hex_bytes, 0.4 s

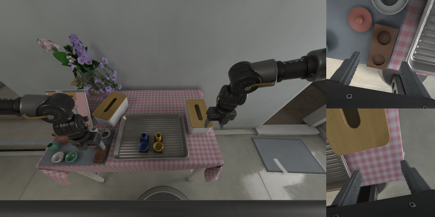R 257 516 323, 0 100 0, 100 0 4, 68. L -340 583 236, 0 100 0, 100 0 0, 70. Base. Head 0 50. Camera 678, 0 77 64, 100 0 0

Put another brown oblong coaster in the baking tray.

80080080080080080060F80180087B7FF7FE81F5E3800800800800800
